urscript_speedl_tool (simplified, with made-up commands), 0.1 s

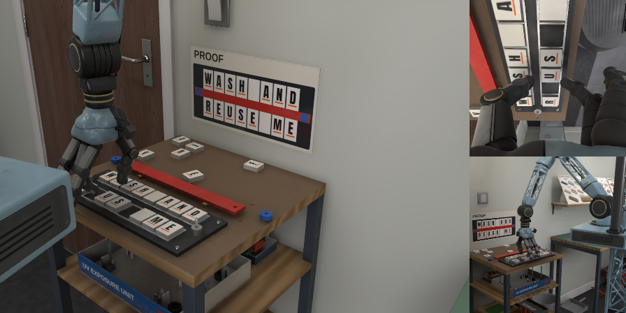R -272 464 927, 1 100 0, -66 0 -75, 49, tips 0 -37 176, 30 108 169, 0 35 177, -30 107 170. Base. Camera 524, 1 40 92, 100 -2 0

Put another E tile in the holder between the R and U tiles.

speedl(in_tool([-0.056, -0.174, -0.024, -0.04, -0.10, 0.90]), a=5)
rq_move(172)
set_thumb([0.000, 0.000, 0.000])
set_index([0.000, 0.066, -0.055])
set_middle([0.000, 0.000, 0.000])
set_ring([0.000, 0.023, -0.021])
set_base([0.000, 0.000, 0.00])
